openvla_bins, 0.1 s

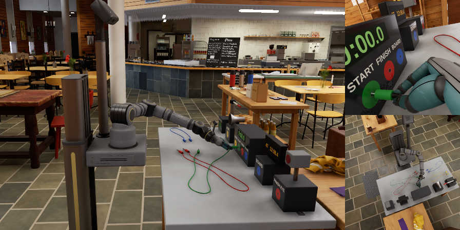R 318 180 1622, 85 50 16, 5 23 -97, 0, tips 9 35 104, 14 40 104, 6 36 55. Base. Camera 588, 2 -97 -23

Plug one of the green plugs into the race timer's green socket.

121 132 126 127 130 130 0 128 128 128 128 128 128 128 128 128 128 128 128
